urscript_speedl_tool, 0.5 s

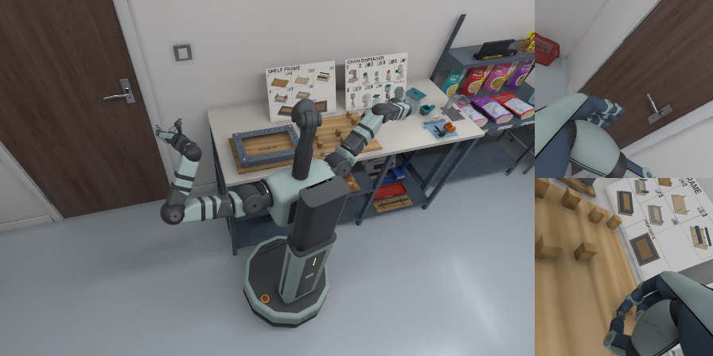R 591 1159 1364, -1 100 0, -75 -1 66, 3, tips 15 27 90, 15 49 91, 6 36 54, -8 34 49. L -369 899 1016, -9 5 100, 94 -33 10, 81, tips 13 10 103, 18 -89 104, 3 -89 105, -11 -90 102. Base. Camera 2081, 3 77 64, 100 -4 0

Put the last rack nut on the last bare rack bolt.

speedl(in_tool([0.176, 0.152, -0.011, 0.02, 0.01, -0.88]), a=5) # right
rq_move(255) # right
set_thumb([0.000, 0.000, 0.000]) # right
set_index([0.000, 0.000, 0.000]) # right
set_middle([0.000, 0.001, -0.002]) # right
set_ring([0.000, 0.002, -0.003]) # right
speedl(in_tool([0.000, -0.001, 0.001, 0.00, 0.00, 0.00]), a=5) # left
rq_move(0) # left
set_thumb([0.000, 0.000, 0.000]) # left
set_index([0.000, 0.000, 0.000]) # left
set_middle([0.000, 0.000, 0.000]) # left
set_ring([0.000, 0.000, 0.000]) # left
set_base([0.000, 0.000, 0.000])
